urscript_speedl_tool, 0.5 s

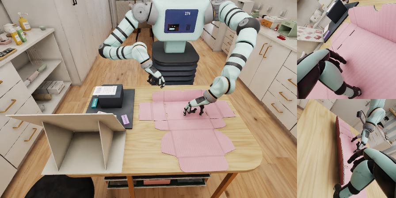R 41 484 700, 0 100 -1, 82 -1 -57, 39, tips 12 4 96, 13 74 97, 5 37 62. L 224 552 550, 0 100 0, 100 0 6, 45, tips 10 -1 103, 13 -80 104, 5 -37 62. Base. Camera 565, 0 64 77, 100 0 0

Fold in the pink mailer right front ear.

speedl(in_tool([-0.032, -0.083, 0.012, 0.00, 0.01, -0.32]), a=5) # right
rq_move(132) # right
set_thumb([0.000, 0.000, 0.000]) # right
set_index([0.000, 0.000, 0.000]) # right
set_middle([0.000, 0.000, 0.000]) # right
speedl(in_tool([0.000, -0.001, 0.000, 0.00, 0.00, 0.00]), a=5) # left
rq_move(160) # left
set_thumb([0.000, 0.000, 0.000]) # left
set_index([0.002, -0.001, 0.000]) # left
set_middle([0.000, 0.000, 0.000]) # left
set_base([0.000, 0.000, 0.000])
